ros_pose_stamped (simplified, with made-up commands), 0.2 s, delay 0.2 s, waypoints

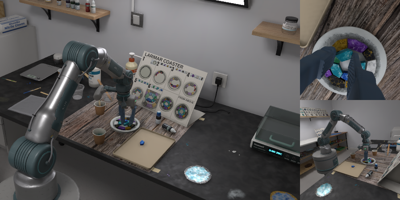R 617 -161 35, -2 -5 -100, -1 100 -5, 26. Base. Camera -878 -606 1034, 85 18 -49, 24 -97 5
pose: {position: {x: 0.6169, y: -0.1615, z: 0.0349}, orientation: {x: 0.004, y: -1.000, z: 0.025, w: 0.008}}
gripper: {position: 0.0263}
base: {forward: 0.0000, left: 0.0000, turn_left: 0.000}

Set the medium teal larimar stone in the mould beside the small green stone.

pose: {position: {x: 0.6203, y: -0.1596, z: 0.0335}, orientation: {x: -0.002, y: -1.000, z: 0.024, w: 0.006}}
gripper: {position: 0.0238}
base: {forward: 0.0001, left: 0.0004, turn_left: 0.000}
